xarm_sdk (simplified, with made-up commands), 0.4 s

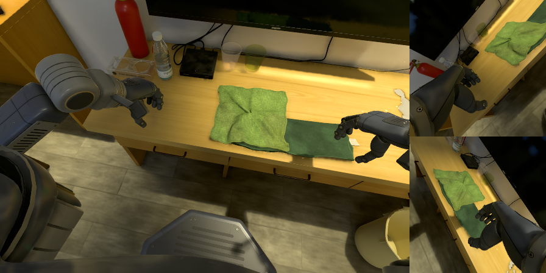R 395 -289 657, 1 0 -100, 85 53 1, 53, tips 15 13 125, 21 81 126, 4 81 125, -13 81 122, -28 84 109. L 388 219 662, 0 -1 -100, -96 27 -1, 50, tips 15 -14 125, 21 -79 126, 4 -80 126, -12 -80 122, -28 -83 110. Camera 97 13 1104, 49 10 -86, 20 -98 0
right.set_servo_cartesian([394.5, -289.1, 657.0, 179.6, 0.4, 122.3])
right.set_gripper_position(471)
right.move_thumb(14.7, 12.8, 124.6)
right.move_index(20.9, 80.7, 125.6)
right.move_middle(4.3, 81.2, 125.1)
right.move_ring(-13.0, 81.3, 122.1)
right.move_little(-27.7, 84.3, 109.5)
left.set_servo_cartesian([388.4, 219.5, 661.7, -179.7, -0.2, -105.7])
left.set_gripper_position(443)
left.move_thumb(15.0, -14.5, 124.9)
left.move_index(21.0, -79.2, 125.9)
left.move_middle(3.9, -79.8, 125.6)
left.move_ring(-12.4, -80.1, 121.9)
left.move_little(-27.6, -82.5, 109.8)

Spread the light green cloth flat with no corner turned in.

right.set_servo_cartesian([360.0, -298.2, 680.8, 179.7, -0.1, 110.2])
right.set_gripper_position(645)
right.move_thumb(14.7, 2.8, 124.5)
right.move_index(20.9, 90.7, 125.6)
right.move_middle(4.3, 91.2, 125.1)
right.move_ring(-13.0, 91.3, 121.1)
right.move_little(-26.7, 90.3, 108.5)
left.set_servo_cartesian([359.3, 249.8, 680.8, -180.2, 0.1, -100.0])
left.set_gripper_position(641)
left.move_thumb(15.0, -3.2, 124.9)
left.move_index(21.1, -90.9, 125.9)
left.move_middle(3.9, -90.3, 125.6)
left.move_ring(-12.4, -91.6, 121.9)
left.move_little(-26.6, -89.6, 108.7)
